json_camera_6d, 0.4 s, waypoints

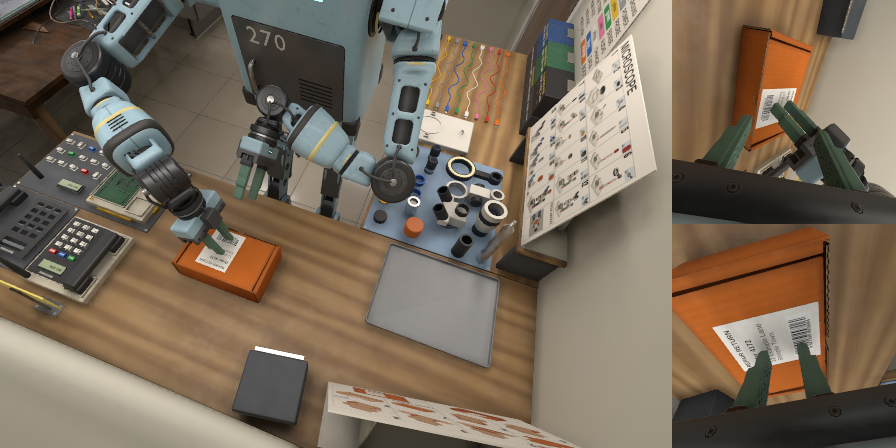R -260 43 814, 28 61 74, 34 -78 52, 30. L -204 -68 803, -33 94 11, -15 7 -99, 70. Base. Camera 1612, 7 -53 -85
{"right": {"position": [-0.260, 0.043, 0.814], "rotation": [-0.897, -0.101, 0.431, 0.338, -0.783, 0.521], "gripper": 0.030}, "left": {"position": [-0.204, -0.068, 0.803], "rotation": [0.934, 0.338, -0.120, -0.151, 0.065, -0.986], "gripper": 0.070}, "base": [0.000, 0.000, 0.000]}

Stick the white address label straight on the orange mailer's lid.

{"right": {"position": [-0.261, 0.049, 0.829], "rotation": [-0.896, -0.101, 0.432, 0.338, -0.785, 0.519], "gripper": 0.030}, "left": {"position": [-0.204, -0.068, 0.804], "rotation": [0.934, 0.337, -0.120, -0.151, 0.067, -0.986], "gripper": 0.069}, "base": [0.000, 0.000, 0.000]}
